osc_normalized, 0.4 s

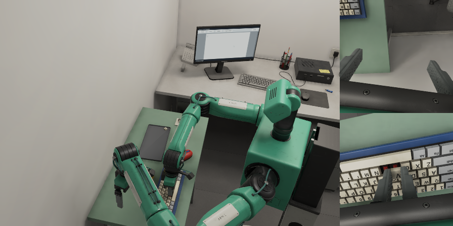R 449 178 64, -1 1 -100, -22 98 1, 15. L 520 430 273, 0 0 -100, 0 100 0, 110. Base. Camera 34 1175 1317, 32 -74 -59, -90 -43 4

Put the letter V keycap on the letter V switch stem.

[-0.002, -0.007, -0.024, 0.000, 0.000, 0.000, 1.00, 0.000, 0.000, 0.000, 0.000, 0.000, 0.000, -1.00, 0.000, 0.000, 0.000]
